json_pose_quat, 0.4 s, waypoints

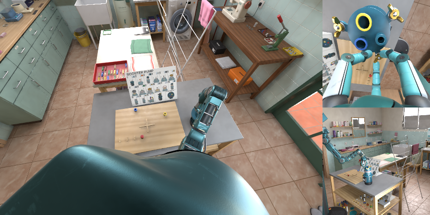R 572 61 281, 0 0 -100, -90 -44 0, 25, tips 0 -20 153, 16 9 153, -20 12 154. Base. Head 34 57. Camera 88 38 934, 45 31 -84, 56 -83 0
{"arm": {"position": [0.572, 0.061, 0.281], "rotation": [0.002, -0.848, 0.531, 0.000], "gripper": 0.025, "thumb": [0.000, -0.020, 0.153], "index": [0.016, 0.009, 0.153], "middle": [-0.020, 0.012, 0.154]}, "base": [0.000, 0.000, 0.000], "head": [0.600, 0.999]}

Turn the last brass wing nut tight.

{"arm": {"position": [0.571, 0.063, 0.280], "rotation": [0.002, -0.867, 0.498, 0.000], "gripper": 0.010, "thumb": [0.000, -0.021, 0.153], "index": [0.021, 0.012, 0.154], "middle": [-0.003, 0.001, 0.146]}, "head": [0.595, 0.999]}
